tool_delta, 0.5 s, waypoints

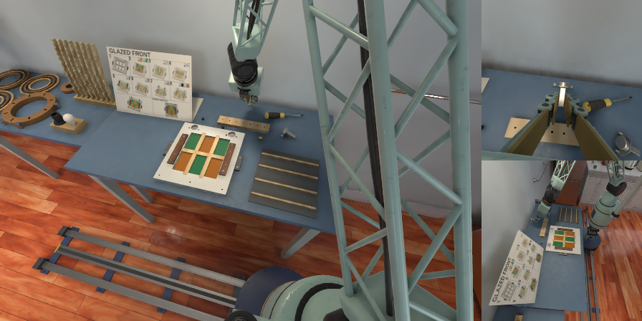R 46 621 780, 12 86 49, 97 1 -25, 15. Base. Camera 1581, 0 82 57, 100 0 0

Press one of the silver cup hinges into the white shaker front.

R479512484490486519493 B500500500
